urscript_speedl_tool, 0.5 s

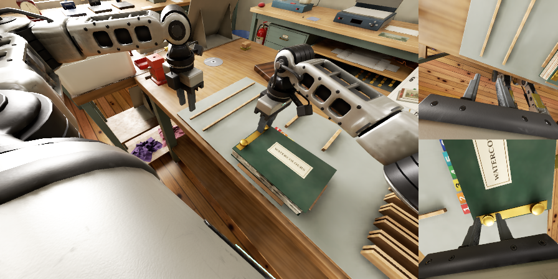R 184 362 341, 0 100 1, -78 0 -62, 33. L -71 310 388, 0 100 0, 74 0 -67, 35. Base. Head 38 52. Camera 432, 0 79 62, 100 0 0

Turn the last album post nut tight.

speedl(in_tool([0.000, 0.000, 0.001, 0.00, 0.00, -1.26]), a=5) # right
rq_move(180) # right
speedl(in_tool([0.000, 0.000, 0.000, 0.00, 0.00, 0.00]), a=5) # left
rq_move(174) # left
set_base([0.000, 0.000, 0.000])
set_head([0.00, 0.00])
